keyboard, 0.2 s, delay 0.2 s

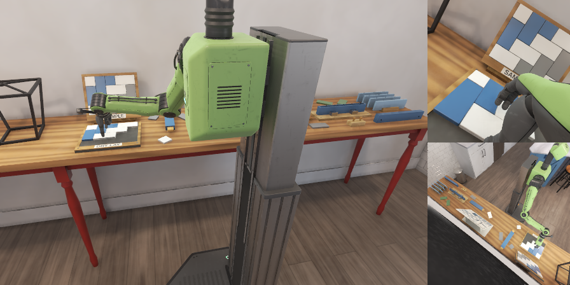R -521 577 1080, -11 99 7, -25 -9 96, 57, tips 15 11 125, 23 83 125, 6 83 125, -10 40 66. Base. Camera 628, 1 51 86, 100 -2 0

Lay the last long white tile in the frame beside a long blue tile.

> d4 r3 s3 i1 j1 z2 thumb 0 -2 0 index 0 1 0 middle 0 2 0
